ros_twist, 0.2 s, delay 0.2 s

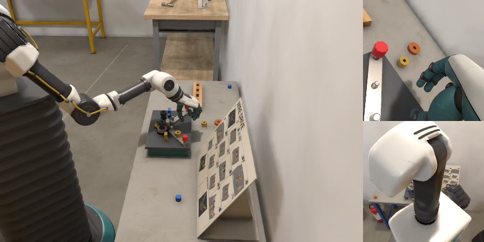R 588 -317 898, 0 0 -100, 96 -27 0, 34, tips 15 22 124, 23 71 126, 6 71 125, -10 40 66, -21 40 59. Base. Camera -150 -1238 1696, 50 65 -57, 79 -61 0

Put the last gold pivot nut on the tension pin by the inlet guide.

twist: {linear: {x: 0.000, y: 0.000, z: 0.000}, angular: {x: 0.00, y: 0.00, z: 0.00}}
gripper: {position: 0.034}
thumb: {thumb_x: 0.000, thumb_y: 0.000, thumb_z: 0.000}
index: {index_x: 0.000, index_y: 0.000, index_z: 0.000}
middle: {middle_x: 0.000, middle_y: 0.000, middle_z: 0.000}
ring: {ring_x: 0.000, ring_y: 0.000, ring_z: 0.000}
little: {little_x: 0.000, little_y: 0.000, little_z: 0.000}
cmd_vel: {linear: {x: 0.147, y: 0.206}, angular: {z: -0.31}}
